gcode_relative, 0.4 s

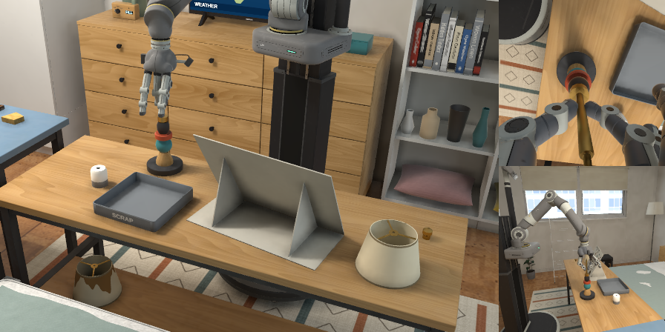R 578 -124 245, 6 3 -100, 90 42 7, 6, tips 0 -17 175, 30 98 175, 0 12 177, -30 97 175. Base. Camera 1821 1106 940, -72 -51 -47, -59 81 3

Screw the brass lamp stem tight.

G91 G1 X0.1 Y-0.1 Z-0.3 A-0.4 B0.0 C-48.5 S0.0
M100 (index) 0.0 -1.5 0.9
